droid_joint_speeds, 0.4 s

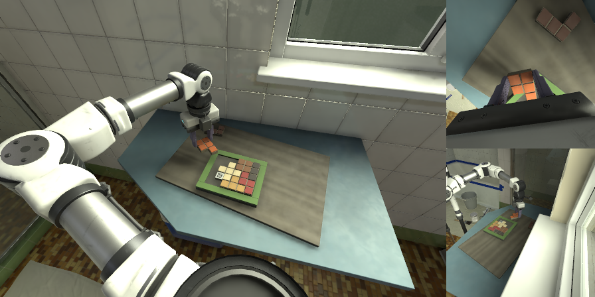R joints -74 101 90 102 79 88 107, 706 189 83, 0 1 -100, 70 -72 -1, 49. Torso joints 543. Base. Camera 248 17 555, 67 15 -73, 21 -98 0

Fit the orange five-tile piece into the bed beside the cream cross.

[0.01, 0.09, 0.06, 0.39, -0.06, -0.16, -1.66, 0.64, 0.000, 0.000, 0.000, 0.000]
